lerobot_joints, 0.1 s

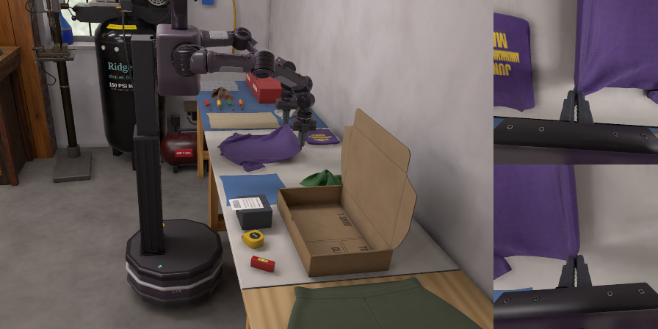R joints 92 12 -126 56 -61 21 49, 608 -150 92, -1 0 -100, 100 0 -1, 4. L joints 93 13 -127 57 -60 21 49, 607 150 92, 0 0 -100, -100 0 0, 4. Torso joints 796. Base. Camera -5 -2002 902, 17 88 -43, 98 -17 4
{"right_j1.pos": 92.5, "right_j2.pos": 12.1, "right_j3.pos": -126.1, "right_j4.pos": 55.9, "right_j5.pos": -60.9, "right_j6.pos": 21.2, "right_j7.pos": 48.5, "right_grip.pos": 3, "left_j1.pos": 93.0, "left_j2.pos": 12.6, "left_j3.pos": -126.7, "left_j4.pos": 57.2, "left_j5.pos": -59.7, "left_j6.pos": 21.2, "left_j7.pos": 49.3, "left_grip.pos": 4, "t1.pos": 795.7, "forward.pos": 0.0, "left.pos": 0.0, "turn_left.pos": 0.0}

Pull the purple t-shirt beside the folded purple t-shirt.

{"right_j1.pos": 88.7, "right_j2.pos": 8.6, "right_j3.pos": -127.0, "right_j4.pos": 47.7, "right_j5.pos": -60.0, "right_j6.pos": 22.9, "right_j7.pos": 45.7, "right_grip.pos": 2, "left_j1.pos": 88.6, "left_j2.pos": 9.2, "left_j3.pos": -126.0, "left_j4.pos": 48.1, "left_j5.pos": -60.1, "left_j6.pos": 22.0, "left_j7.pos": 45.1, "left_grip.pos": 2, "t1.pos": 796.4, "forward.pos": 0.0, "left.pos": 0.0, "turn_left.pos": 0.0}
